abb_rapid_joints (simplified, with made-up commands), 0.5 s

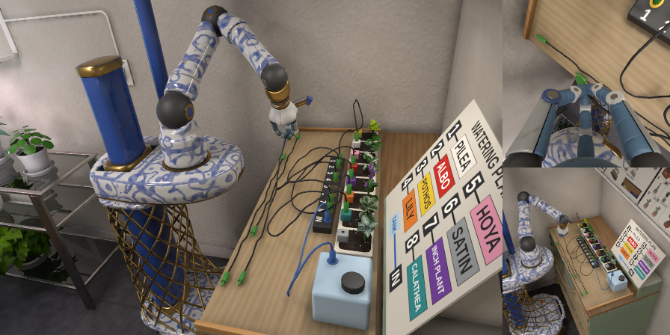R joints -83 52 -88 136 80 80 39, 360 181 135, 0 42 -91, 0 -91 -42, 0, tips 0 -8 146, 5 2 148, -8 3 148. Torso joints 582. Base. Camera 622 -910 661, -31 81 -50, 95 29 -11
MoveAbsJ [-83.3,51.7,-87.5,135.8,80.4,80.5,39.2], v10, fine, tool0;
g_MoveTo 0.0;
Set_thumb [0.0,-7.7,146.0];
Set_index [5.1,1.9,147.7];
Set_middle [-7.7,2.5,148.3];
Set_torso [581.6];
Set_base [0.0,0.0,0.0];

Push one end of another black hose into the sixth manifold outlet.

MoveAbsJ [-83.9,51.9,-101.6,129.6,62.4,85.1,52.3], v200, fine, tool0;
Set_thumb [0.0,-2.8,144.0];
Set_index [-4.9,-3.2,141.7];
Set_middle [5.2,-2.5,141.4];
Set_torso [582.9];
